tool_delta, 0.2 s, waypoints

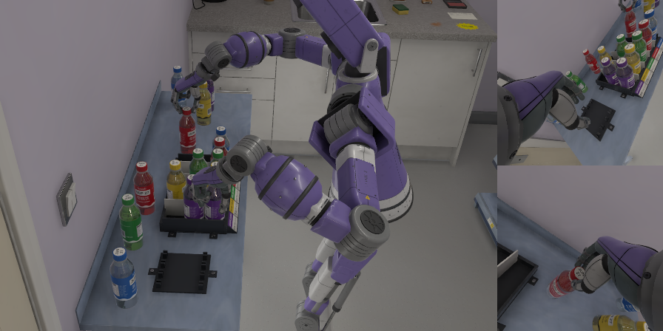R -186 912 1613, -1 100 0, -100 -1 3, 26, tips 15 26 124, 24 67 125, 6 67 125, -10 40 65. L -66 838 1019, 0 100 0, 83 1 -56, 39, tips 15 -20 125, 24 -74 126, 6 -74 125, -10 -40 66. Base. Camera 1082, 1 58 82, 100 -3 0

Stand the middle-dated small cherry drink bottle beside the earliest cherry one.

R500500492500500500484t501515496i499493498m500492497r500500498 L500500500500500500501t500500500i500499500m500499500r500500500 B500500500
